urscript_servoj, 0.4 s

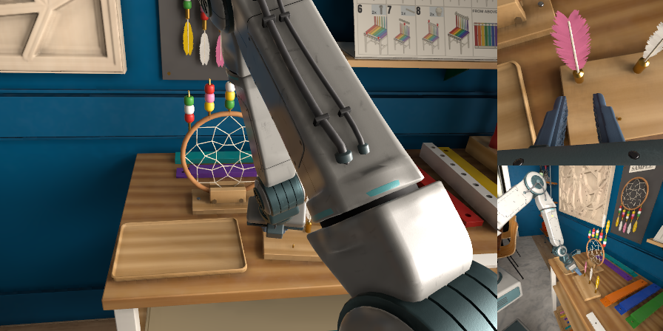R joints 0 47 -24 128 -1 -27 29, 514 -225 58, 47 -39 -79, -64 -77 0, 27. Torso joints 525. Base. Camera -22 242 590, 71 -52 -48, -56 -82 5
servoj([0.0081, 0.8225, -0.4122, 2.2371, -0.0178, -0.4683, 0.5071])
rq_move(193)
set_torso([0.525])
set_base([0.000, 0.000, 0.0000])

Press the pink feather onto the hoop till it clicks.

servoj([0.0664, 0.8911, -0.3866, 2.1219, -0.0439, -0.4329, 0.5150])
set_base([0.000, 0.000, 0.0004])
